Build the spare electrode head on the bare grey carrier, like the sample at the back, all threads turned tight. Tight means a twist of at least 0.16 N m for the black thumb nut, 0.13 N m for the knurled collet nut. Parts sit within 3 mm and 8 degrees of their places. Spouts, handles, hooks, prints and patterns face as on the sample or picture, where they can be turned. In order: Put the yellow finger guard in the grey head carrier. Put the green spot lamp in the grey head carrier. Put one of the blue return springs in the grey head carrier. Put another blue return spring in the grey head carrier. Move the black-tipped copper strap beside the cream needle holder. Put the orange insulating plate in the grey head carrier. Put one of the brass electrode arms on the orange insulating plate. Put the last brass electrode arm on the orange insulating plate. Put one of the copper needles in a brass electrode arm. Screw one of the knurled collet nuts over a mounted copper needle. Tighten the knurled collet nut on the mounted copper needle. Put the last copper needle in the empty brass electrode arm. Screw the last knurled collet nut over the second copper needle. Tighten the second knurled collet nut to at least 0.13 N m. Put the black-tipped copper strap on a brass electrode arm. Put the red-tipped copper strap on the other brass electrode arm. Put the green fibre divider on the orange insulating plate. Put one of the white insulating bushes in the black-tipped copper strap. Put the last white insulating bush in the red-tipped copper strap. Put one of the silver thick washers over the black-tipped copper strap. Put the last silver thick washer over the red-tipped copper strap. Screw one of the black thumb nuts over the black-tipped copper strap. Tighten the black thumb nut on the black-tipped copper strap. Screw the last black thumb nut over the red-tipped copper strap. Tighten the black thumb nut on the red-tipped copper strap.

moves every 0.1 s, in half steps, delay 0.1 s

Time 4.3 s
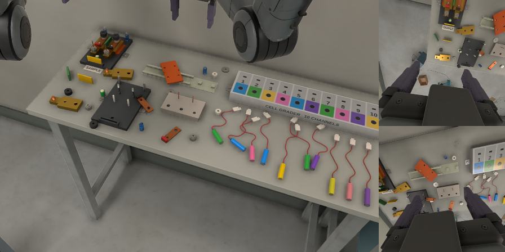C550 R506642470500600500594500466094e535590385 L411624467500600500594500466094e420588380

hold
R505502497
R513508493
R526514487
R543516479
R557516470
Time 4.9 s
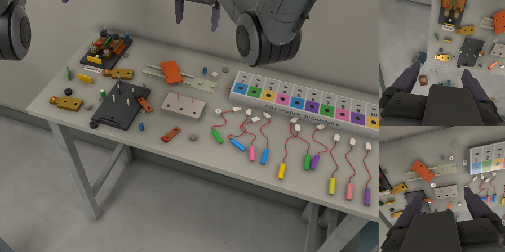C550 R511645467500600500594500466094e537591381 L410624467500600500594500466094e420588380

R567516466
R574516463
R582514459
R587512456
R591510455
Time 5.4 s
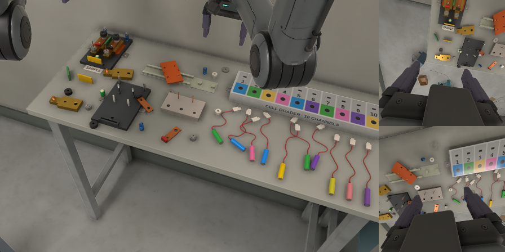C550 R533649457500600500594500466094e542593366 L411624467500600500594500466094e420588380

R584508459
R568504464
R542502477
R517500493
R502500500
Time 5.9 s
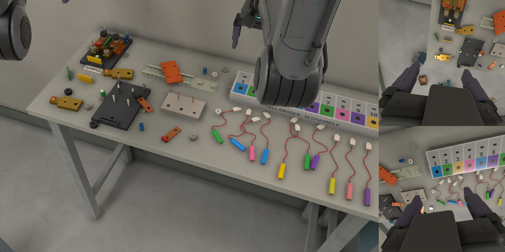C550 R548650449500600500594500466094e541592359 L411624467500600500594500466094e420588380

hold
hold
L500500502
L500502508503500504500
L498504519505500507500e491502506
L496506529506500509500e488502513
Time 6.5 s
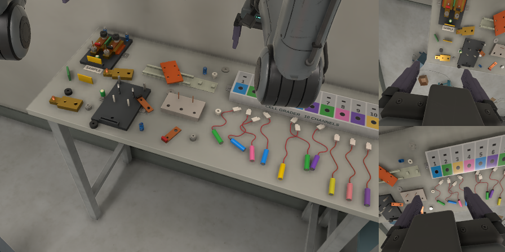C550 R548650449500600500594500466094e541593359 L411624469498600501594502466094e418589381

L496506540509502513500e479502516
L497510547511502516500e471500518
L503514555515502515500e465500521
L506514562519502515500e462500526
L513518565521504512500e459498529
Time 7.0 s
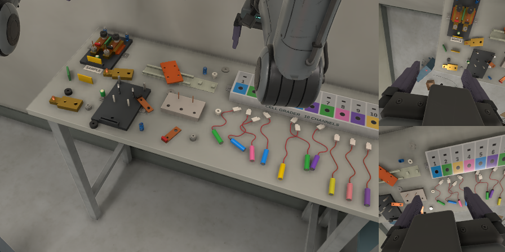C550 R548650449500600500594500466094e541592359 L410627481485598512592518466094e410589387

L523522565522506508500e455496531
L533526561521508504500e452492534
L539532551520510500500e452490536
L543538540517510495500e450488536
L543546522510510490500e452486536
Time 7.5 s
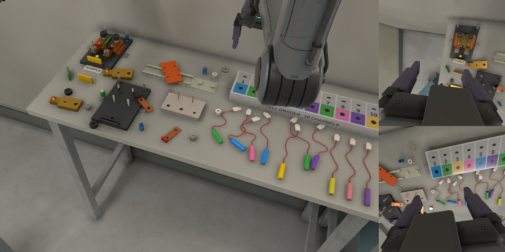C550 R548650449500600500594500466094e541592359 L418634497481593532589530465094e395586397

L542552506506510487500e454482536
L534558487499508484500e454480536
L522560469491504484500e458478535
L510558457482502483500e462476534
L498554447479498486500e464476534
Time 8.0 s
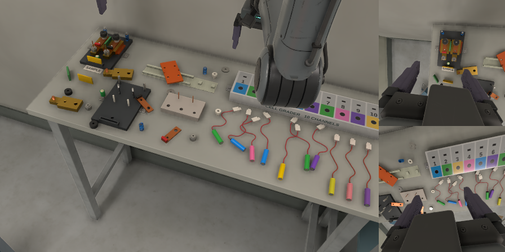C550 R548650449500600500594500466094e541592359 L427649495495595531590518459094e382580407

L484548442476496491500e465476529
L475540438474494493500e471478526
L470532443475492497500e474478524
L469524449477490498500e478482523
L471516459482492500500e483484518
